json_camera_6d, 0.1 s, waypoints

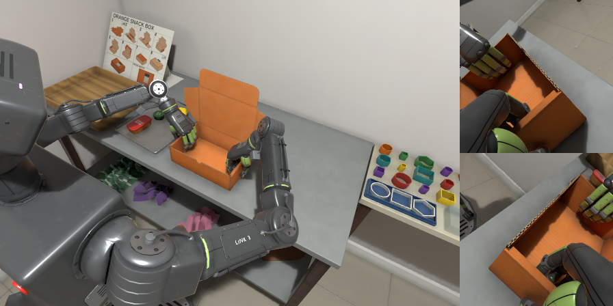R 34 70 914, 8 77 64, -93 -18 32, 10, tips 21 37 123, 24 64 125, 4 61 122, -12 58 120, -27 64 109. L -185 -32 996, -3 71 70, -78 -45 43, 10, tips 16 -38 123, 21 -64 125, 3 -62 123, -13 -60 120, -28 -62 109. Base. Camera 1564, 6 -71 -70
{"right": {"position": [0.034, 0.070, 0.914], "rotation": [-0.361, 0.618, -0.699, -0.929, -0.177, 0.324], "gripper": 0.010, "thumb": [0.021, 0.037, 0.123], "index": [0.024, 0.064, 0.125], "middle": [0.004, 0.061, 0.122], "ring": [-0.012, 0.058, 0.120], "little": [-0.027, 0.064, 0.109]}, "left": {"position": [-0.185, -0.032, 0.996], "rotation": [-0.620, 0.537, -0.572, -0.784, -0.448, 0.429], "gripper": 0.010, "thumb": [0.016, -0.038, 0.123], "index": [0.021, -0.064, 0.125], "middle": [0.003, -0.062, 0.123], "ring": [-0.013, -0.060, 0.120], "little": [-0.028, -0.062, 0.109]}, "base": [0.000, 0.000, 0.000]}

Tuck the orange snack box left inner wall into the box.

{"right": {"position": [0.031, 0.055, 0.906], "rotation": [-0.361, 0.618, -0.698, -0.929, -0.176, 0.324], "gripper": 0.020, "thumb": [0.017, 0.029, 0.124], "index": [0.022, 0.065, 0.126], "middle": [0.004, 0.065, 0.124], "ring": [-0.012, 0.065, 0.121], "little": [-0.027, 0.070, 0.109]}, "left": {"position": [-0.184, -0.044, 0.985], "rotation": [-0.620, 0.535, -0.573, -0.784, -0.445, 0.433], "gripper": 0.021, "thumb": [0.015, -0.029, 0.124], "index": [0.021, -0.067, 0.125], "middle": [0.003, -0.065, 0.124], "ring": [-0.013, -0.066, 0.122], "little": [-0.028, -0.070, 0.109]}, "base": [0.000, 0.000, 0.000]}
